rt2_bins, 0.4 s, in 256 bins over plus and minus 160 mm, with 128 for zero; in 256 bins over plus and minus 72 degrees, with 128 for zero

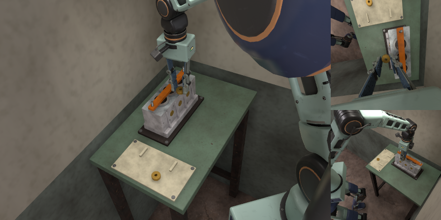R 543 155 995, -1 0 -100, 66 75 0, 28. Base. Camera -188 311 1643, 70 -9 -71, -23 -97 -10

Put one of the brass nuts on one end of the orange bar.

0 192 99 136 128 128 182 228 128 128 128
